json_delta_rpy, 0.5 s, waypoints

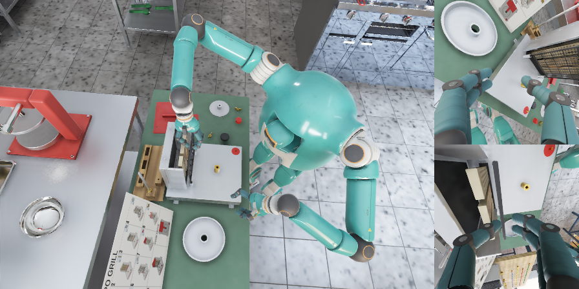R 445 -199 310, 5 26 -96, -73 67 15, 17, tips 0 -18 145, 12 17 146, -12 17 146. L 429 88 223, 34 -54 -77, -8 -83 55, 50, tips 0 34 146, 12 -33 147, -12 -33 147. Base. Camera 690 204 1174, -33 -35 -88, -78 62 5

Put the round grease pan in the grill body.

{"right": {"position": {"x": 9.7, "y": -1.9, "z": 11.0}, "rotation": {"roll": -5.3, "pitch": 5.8, "yaw": -27.2}, "grip": 0.00, "thumb": {"thumb_x": 0.0, "thumb_y": 14.4, "thumb_z": -4.0}, "index": {"index_x": 0.0, "index_y": -10.2, "index_z": -2.0}, "middle": {"middle_x": 0.0, "middle_y": -10.2, "middle_z": -2.0}}, "left": {"position": {"x": 0.0, "y": 0.1, "z": 0.1}, "grip": 0.40, "thumb": {"thumb_x": 0.0, "thumb_y": 0.3, "thumb_z": 0.3}, "index": {"index_x": 0.0, "index_y": -0.5, "index_z": 0.2}, "middle": {"middle_x": 0.0, "middle_y": -0.5, "middle_z": 0.2}}, "base": {"forward": -0.1, "left": -0.1, "turn_left": 0.0}}
